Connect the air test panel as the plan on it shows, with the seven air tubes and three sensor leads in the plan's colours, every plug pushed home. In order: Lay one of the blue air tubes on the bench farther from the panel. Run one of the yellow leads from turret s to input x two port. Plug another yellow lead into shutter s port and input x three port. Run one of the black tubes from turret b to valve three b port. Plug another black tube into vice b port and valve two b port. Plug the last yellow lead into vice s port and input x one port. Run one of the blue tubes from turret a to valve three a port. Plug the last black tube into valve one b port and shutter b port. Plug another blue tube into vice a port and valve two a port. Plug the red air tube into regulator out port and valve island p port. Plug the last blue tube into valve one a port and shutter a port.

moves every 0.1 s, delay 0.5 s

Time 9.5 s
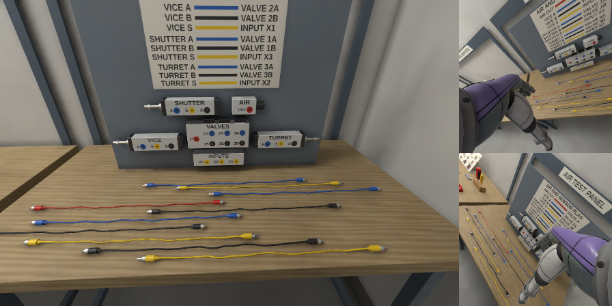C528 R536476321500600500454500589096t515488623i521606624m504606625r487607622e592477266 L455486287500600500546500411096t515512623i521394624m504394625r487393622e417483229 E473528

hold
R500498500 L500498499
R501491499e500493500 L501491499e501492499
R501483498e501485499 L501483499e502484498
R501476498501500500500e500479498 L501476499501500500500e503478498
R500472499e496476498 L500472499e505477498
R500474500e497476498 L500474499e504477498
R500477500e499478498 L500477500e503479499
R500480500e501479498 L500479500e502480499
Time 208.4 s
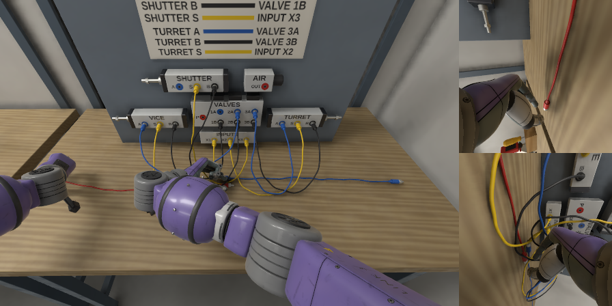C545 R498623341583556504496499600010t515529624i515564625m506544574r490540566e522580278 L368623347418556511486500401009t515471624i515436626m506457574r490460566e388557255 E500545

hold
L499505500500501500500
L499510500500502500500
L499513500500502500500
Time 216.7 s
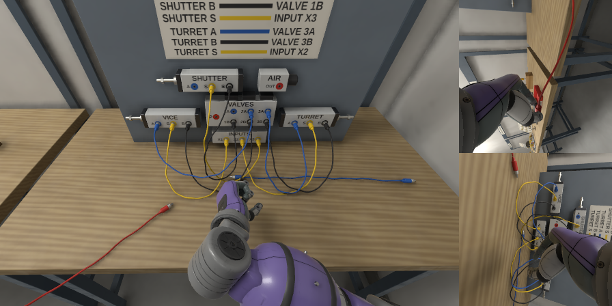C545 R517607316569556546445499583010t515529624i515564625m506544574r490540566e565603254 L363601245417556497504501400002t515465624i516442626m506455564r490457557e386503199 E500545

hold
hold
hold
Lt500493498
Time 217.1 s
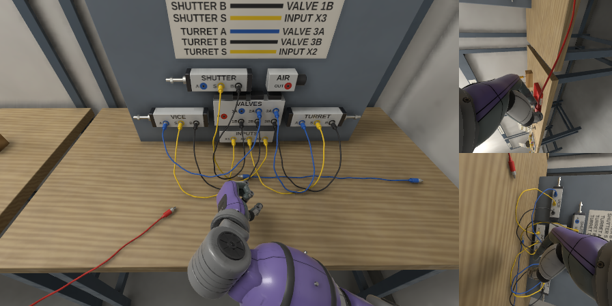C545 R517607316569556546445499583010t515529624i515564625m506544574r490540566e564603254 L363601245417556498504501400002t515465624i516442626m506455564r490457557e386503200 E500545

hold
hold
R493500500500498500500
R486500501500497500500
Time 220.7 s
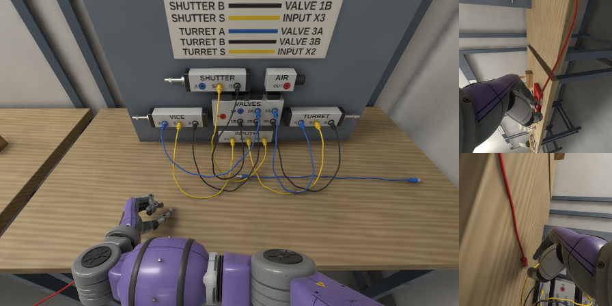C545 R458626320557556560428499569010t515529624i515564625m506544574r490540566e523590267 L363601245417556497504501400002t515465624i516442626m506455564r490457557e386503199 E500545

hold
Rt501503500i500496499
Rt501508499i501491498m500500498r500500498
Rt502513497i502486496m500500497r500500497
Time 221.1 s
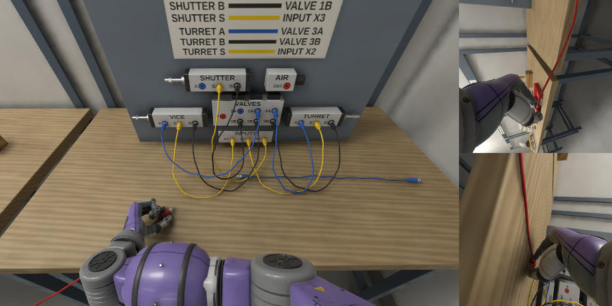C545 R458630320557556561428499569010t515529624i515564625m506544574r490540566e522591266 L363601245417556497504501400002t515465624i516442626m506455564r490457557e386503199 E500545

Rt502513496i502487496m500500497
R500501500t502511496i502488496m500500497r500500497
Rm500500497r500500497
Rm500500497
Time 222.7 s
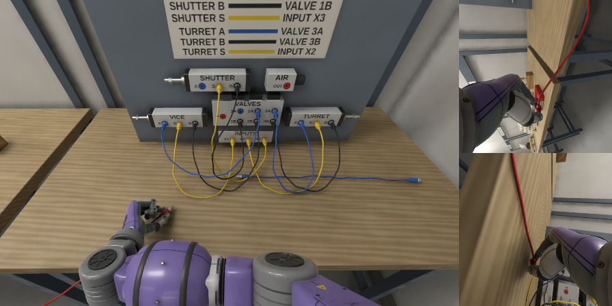C545 R458628320556556561426499568001t515535623i516558624m506544564r490542557e524590267 L363600251417556498503501400002t515465624i516442626m506455564r490457557e385504201 E500545

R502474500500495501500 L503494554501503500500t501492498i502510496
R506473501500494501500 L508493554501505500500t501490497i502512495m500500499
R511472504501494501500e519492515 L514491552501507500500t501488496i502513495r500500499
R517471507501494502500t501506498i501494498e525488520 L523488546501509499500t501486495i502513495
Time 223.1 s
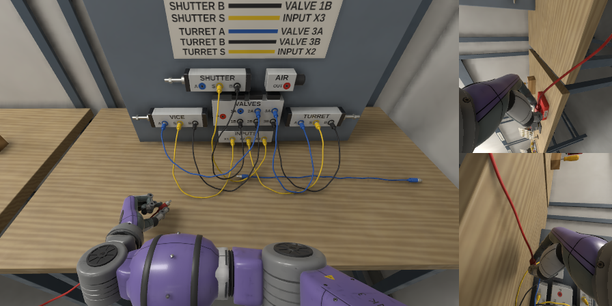C545 R458620319551557565423497563002t515534624i516559625m506545564r490543557e527589270 L363599268417556500501501400002t515465624i516442626m506455564r490457557e382509205 E500545

R523470510501494502500i501495499e530487520 L532487540501511499500t502488496i502512496m500500499
R529472513501494501500i501494499e536489516 L540485532501513499500t501493498i501507498
R534473515500495501500t500507498i501492498e540489513 L545484525502514499500t502493498r500500501
R536474516500495501500t500508498i501490497m500500499r500500499 L547484521502514499500m500500501
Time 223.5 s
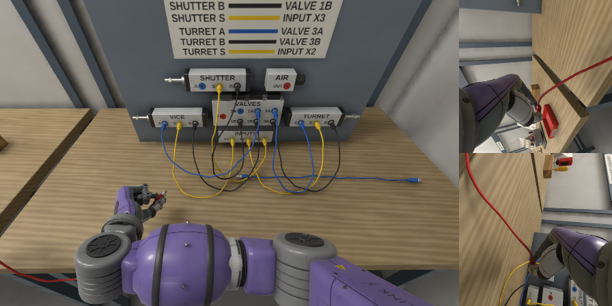C545 R459609319544557569418496556002t515534624i516558625m506545564r490542557e532588274 L364596291418557504496502400002t515466624i516443626m507455564r490457557e378518213 E500545

R536475516501495501500t500505499i501494498 L548485519502515499500
R536477515501495501500i501494498 L549487517502515498500
R536479514500495501500m500500501r500500501 L549489516501515498500t501492498i501509497
R538480513500495501500i501495498 L551492516501515498500t501493498i501508497
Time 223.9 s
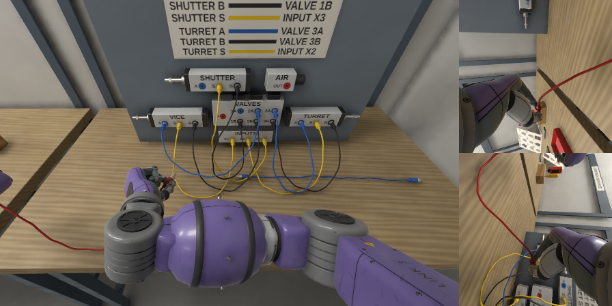C545 R468597323536557574413493548002t515535623i516559625m506545564r490542557e545583282 L377591309420558517481503402002t514465624i516442626m507455563r490457556e377526220 E500545

R537484511501495502500e547483495 L551495514502515499500
R537487509501495502500 L552499512502515499500i501507498
R537489508500494501500 L553502511502515498500
R537491507500494501500 L553504511501515498500
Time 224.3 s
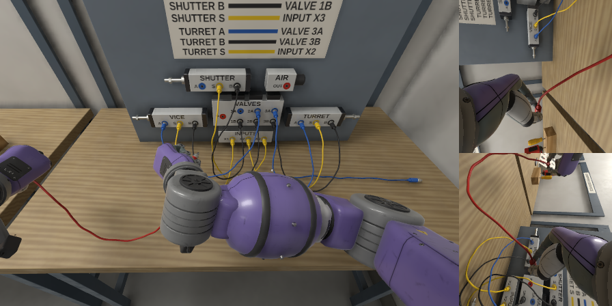C545 R482587330529557577409491541002t514534624i516558625m506545563r490542556e562578285 L397585318427558535461506408002t515466624i516442626m507455564r490457557e377530225 E500545

R536492506501495501500t501506499i500495499 L552505510501515499500e511523528
R535493505501495501500 L551506510502514499500e513522529
R536492506500495501500 L553506510502515498500
R536492506500495502500 L552506510501515498500
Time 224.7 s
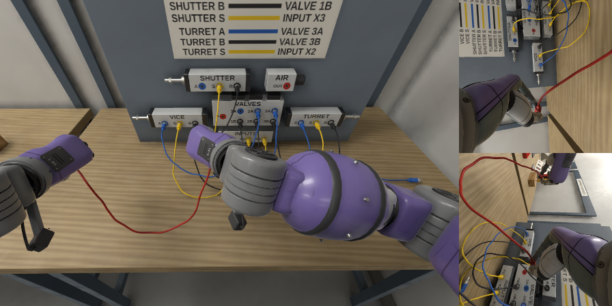C545 R498579335522557579407488534002t514534624i516558625m506545564r490542557e582572283 L419583325437559551442509419002t515466624i516442626m507455564r490457557e378539234 E500545

R536492506500494502500i501494498 L552506510501515498500
R536493507500494501500 L552506512502515499500
R534493509501494501500 L551505514502515499500e522515527
R531493513501495501500 L548506518501515498500t501492498i501509498e522510527
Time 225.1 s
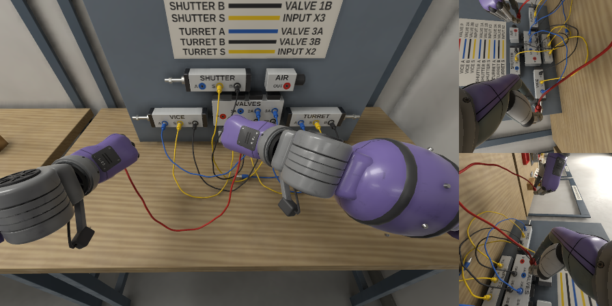C545 R511576337516556581405487527002t514535624i516559625m506545564r490542557e600564275 L439584329449559563428511432002t515466624i516442626m507455564r490457557e383550247 E500545

R529492519500495501500 L546507524501516498500t502490497i502510497
R523492526500494502500 L542508531501516498500t502489497i502512496m500500499
R518492531500494502500 L536507537502515498500t501487496i502513495r500500499
R514495536500494501500t502506498i501494498 L531509541502515498500t501485496i502514495
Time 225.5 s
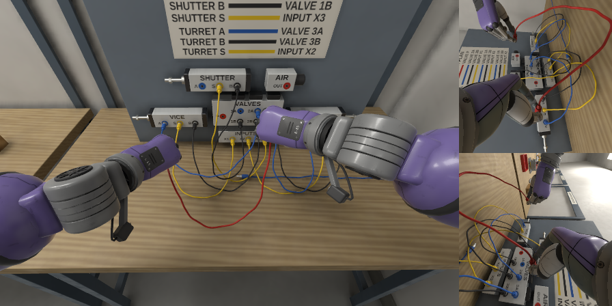C545 R528572340507556582403485518002t514535624i516558625m506545564r490542557e614555264 L465587335467558575414514451002t515466624i516442626m507455564r490457557e391560258 E500545

R510497538501495501500i501495498 L524510543501514498500t502484494i503515494
R507502538501495501500i501494498 L515511541501513498500t502484495i503516494
R504506536500496501500t501505498i501495498 L506510538501511499500i503517494
R501506532500497501500t500506498i500494498 L500508534500507499500
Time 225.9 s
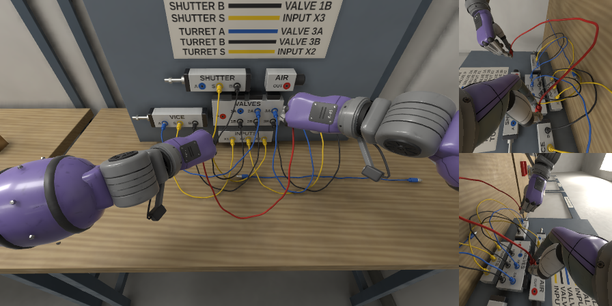C545 R539569348499556583402483510002t514535624i516558625m506545564r490542557e620546259 L485590345485557581406517471002t515466624i516443626m507455564r490457557e401563270 E500545

R499505527501498501500t501508498i501493498e484510518 L498505530500504499500
R499503521t501509497i501491497m500500499r500500499 L499502523t501486496i501515495m500500499
R500501516t501505499i501495499 L499500516t501490497i501510496
R500501509 L499500509500500500500t501492498i501509497m500500501
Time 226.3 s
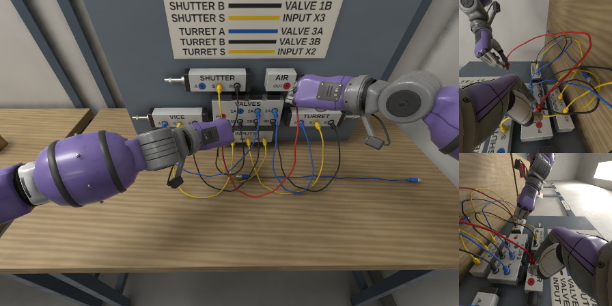C545 R544568364491555583402481502002t515535624i516558625m506545564r490542557e616542266 L497594362503555583402519491001t515465624i517443626m507455563r490457556e410561280 E500545

Rm500500501r500500501 Lt501491498r500500501
L499500500
Lm500500501
hold
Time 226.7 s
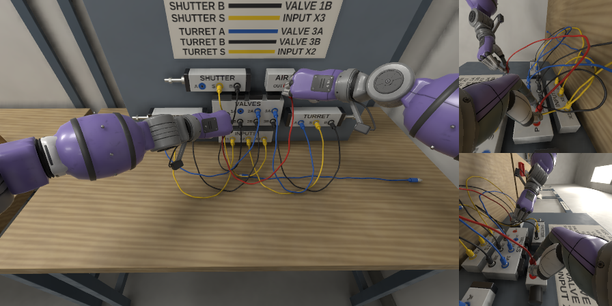C545 R544570375488555583402480499001t515535624i516558625m506545564r490542557e610547273 L497596375510555583402520499001t515466624i517444626m507455563r490457556e416554287 E500545

Rt500506498i500494498
hold
hold
hold
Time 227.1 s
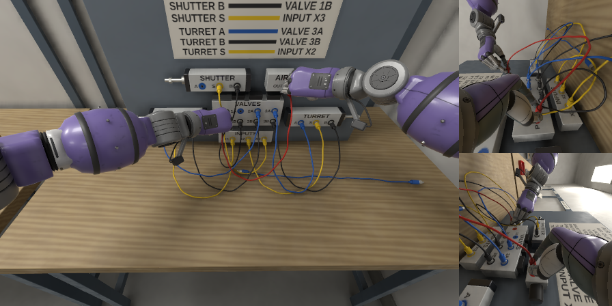C545 R544570378488554583402480499002t515534624i516558625m506545564r490542557e608548275 L497596377510555583402520499002t515466625i517443626m507455564r490457557e417552289 E500545

hold
hold
hold
hold
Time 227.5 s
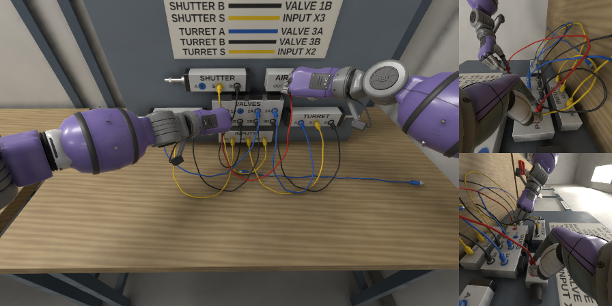C545 R544570378488554583402480499002t515534624i516558625m506545564r490542557e608547275 L497596377510555583402520499002t515466625i517443626m507455564r490457557e417552288 E500545

hold
hold
hold
hold
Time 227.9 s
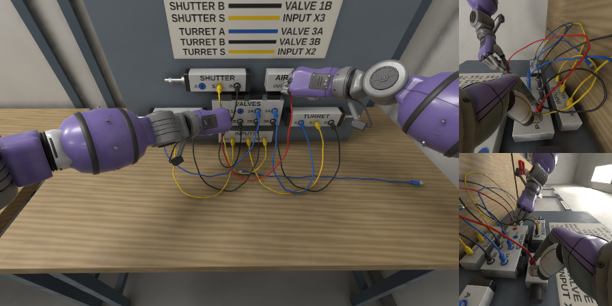C545 R544570378488554583402480499002t514534624i516558625m506545564r490542557e608547275 L497596377510555583402520499002t515466625i517443626m507455564r490457557e417552288 E500545

hold
hold
hold
L500500494499500500500
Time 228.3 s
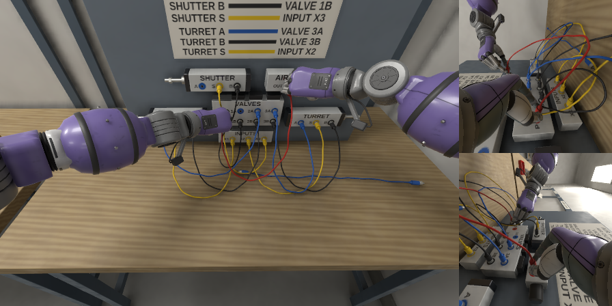C545 R544570378488554583402480499002t514534624i516558625m506545564r490542557e608547275 L497596377510555583402520499002t515466625i517443626m507455564r490457557e417552288 E500545

L500499488498500500500
L500498482496501500500
L501498478495501500500
L500498474495501500500
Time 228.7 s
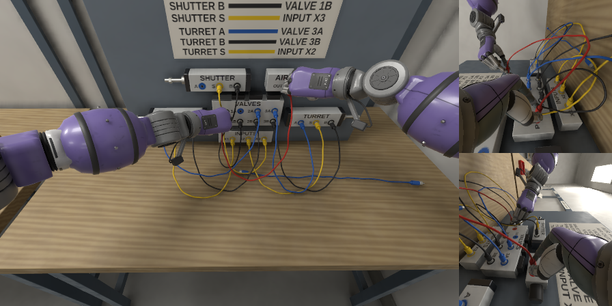C545 R544570378488554583402480499002t514534624i516558625m506545564r490542557e608547275 L497596377510555583402520499002t515466625i517443626m507455564r490457557e417552288 E500545

L500498471494501500500
L500497470493502500500
L501497470494502500500t501490497i501510496
L501498473494501500500t501489497i501512496
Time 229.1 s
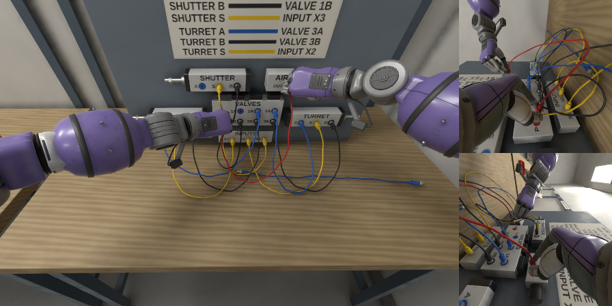C545 R544570378488554583402480499002t514534624i516558625m506545564r490542557e608547275 L497596373511557581402520499002t515466625i517443626m507455564r490457557e415551287 E500545

L501499476495501500500t501490497i501510497m500500499
L500498482496501500500
L500499487497501500500t501491497e495493498
L500499494m500500501e498494500
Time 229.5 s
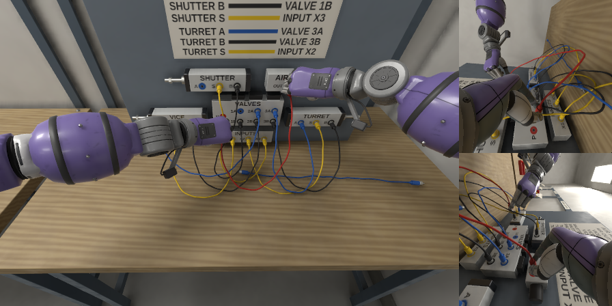C545 R544570378488554583402480499002t514534624i516558625m506545564r490542557e608548275 L497595361512564576402520499002t515466625i517443626m507455564r490457557e409549284 E500545

hold
hold
hold
hold
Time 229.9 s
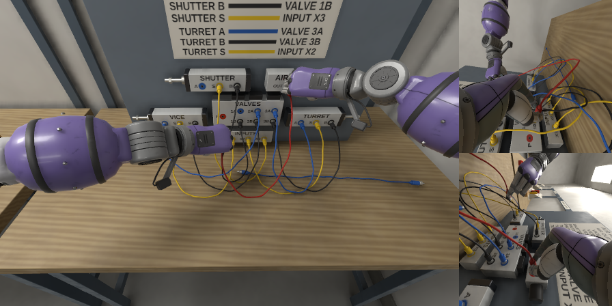C545 R544570378488554583402480499002t514534624i516558625m506545564r490542557e608548275 L497595350513569571402520499002t514466625i516443626m507455564r490457557e405547281 E500545

hold
hold
hold
hold
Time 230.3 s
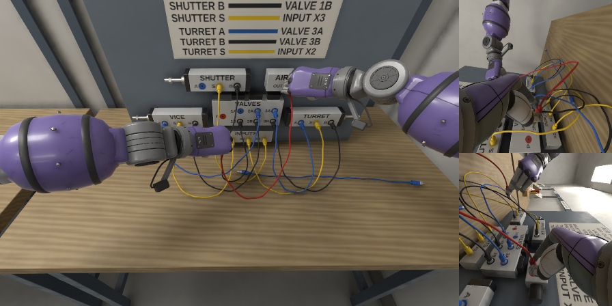C545 R544570378488554583402480499002t514534624i516558625m506545564r490542557e608547275 L497594349513570570402520499002t514467625i516443626m507455565r490457557e404546281 E500545

hold
hold
hold
hold
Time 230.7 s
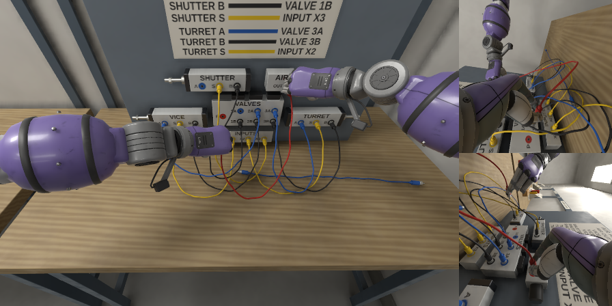C545 R544570378488554583402480499002t514534624i516558625m506545564r490542557e608547275 L497594349513570570402520499002t514467625i516443626m507455565r490457557e404546281 E500545

L500500499
hold
hold
hold
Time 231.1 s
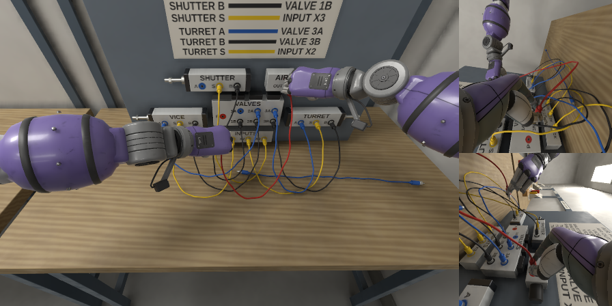C545 R544570378488554583402480499002t514534624i516558625m506545564r490542557e608547275 L498594349513570570402520499002t514467625i516443626m507455565r490457557e404546281 E500545

hold
hold
hold
hold
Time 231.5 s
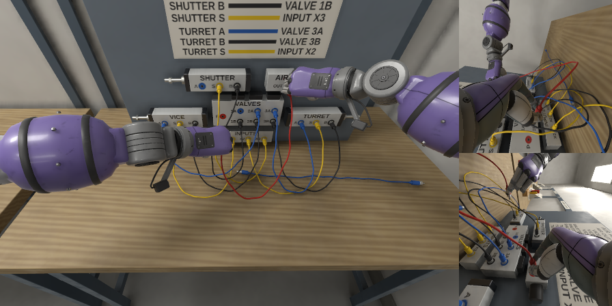C545 R544570378488554583402480499002t514534624i516558625m506545564r490542557e608547275 L498594348513570570402520499002t514467625i516443626m507455565r490457557e404546281 E500545

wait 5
L504501503
L509501506
L512501510
L511501514
L507501518
L503501522
L501501523
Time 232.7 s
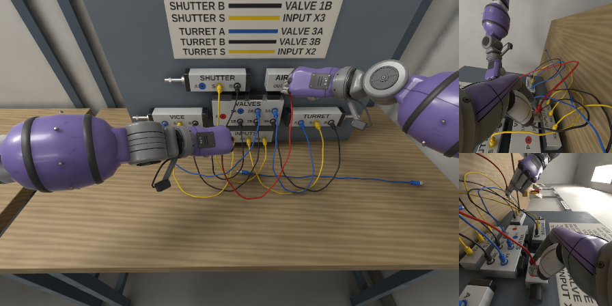C545 R544570378488554583402480499002t514534624i516558625m506545564r490542557e608547275 L499595349513570570402520499002t514467625i516443626m507455565r490457557e405546281 E500545

L500501523
L500501523
L500501524
L498501523
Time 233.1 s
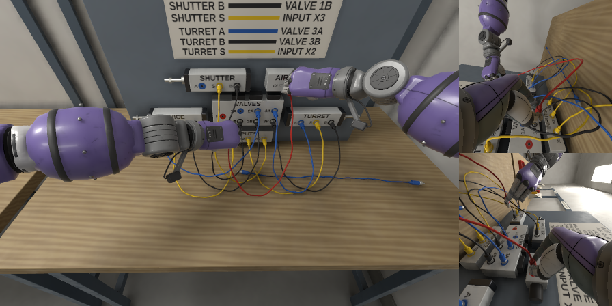C545 R544570378488554583402480499002t514534624i516558625m506545564r490542557e608547275 L502595354513570570402520499002t514467625i516443626m507455565r490457557e410546286 E500545

L496500522
L492500520
L490499517
L490500513
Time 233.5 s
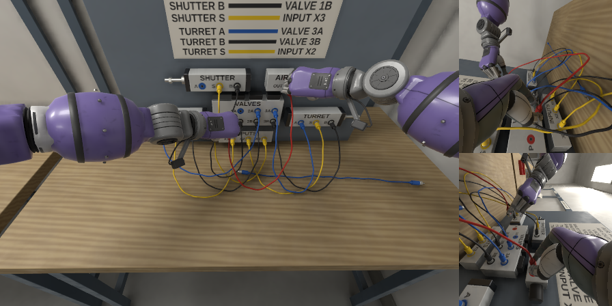C545 R544570378488554583402480499002t514534624i516558625m506545564r490542557e608547275 L502596366513570570402520499002t514467625i516443626m507455565r490457557e416540290 E500545

L492500508
L494500504
hold
hold
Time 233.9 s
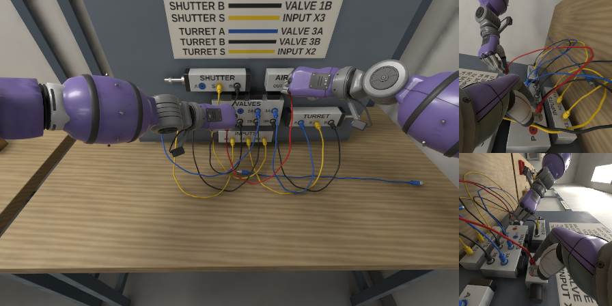C545 R544570378488554583402480499002t514534624i516558625m506545564r490542557e608547275 L500596375514570570402520499002t514467625i516443626m507455565r490457557e423532295 E500545

hold
hold
hold
hold
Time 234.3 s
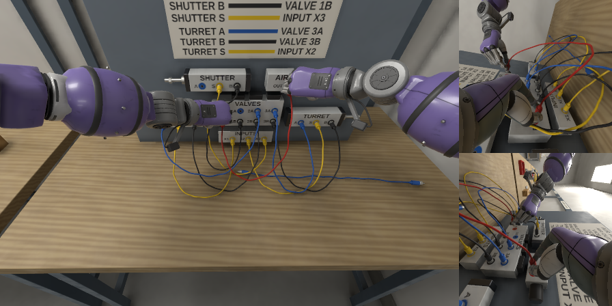C545 R544570378488554583402480499002t514534624i516558625m506545564r490542557e608547275 L497596378514570570402520499002t514467625i516443626m507455565r490457557e426529296 E500545

hold
R501499501494497500500 L500500500501501500500
R501499502489495500500 L499500501
R500499503491496500500i501492498 L499500504501501499500
R500499504i501493498 L500500505
R501499505 L500500505
R500500505t501506499 L500500505
R500501504 L500500505
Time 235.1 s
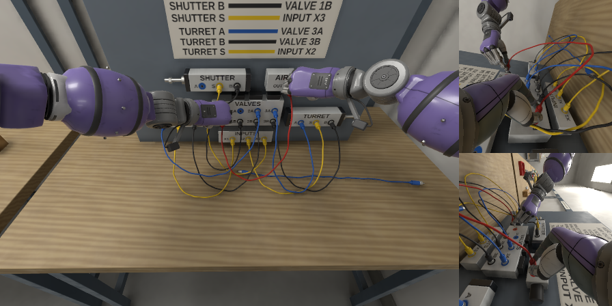C545 R544570378487557581402480498002t514534624i516558625m506545564r490542557e607547276 L497595378514569571402520500002t514467625i516443626m507455565r490457557e426529296 E500545

R500500504 L500500504
R500500503
R500500502 L500500502
R500500502t500507498
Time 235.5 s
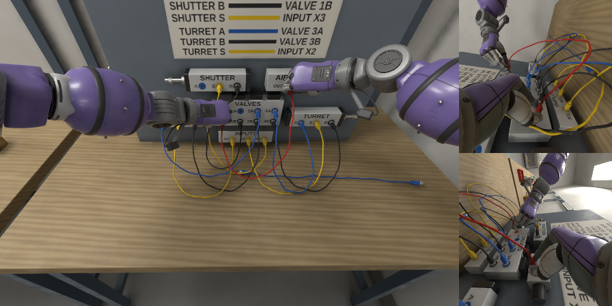C545 R544570379484563576402480496002t514534624i516558625m506545564r490542558e605546279 L497595379515569571402520501002t514467625i516443626m507455565r490457557e428529296 E500545

Rt500509497i501492497r500500499
Rt501511497i502490497m500500499 Lt501489497i502511496
Rt501512496i502489496 Lt501488497i502512496m500500499
Rt500513496i502488496r500501499 Lt501486496i502514495r500500499
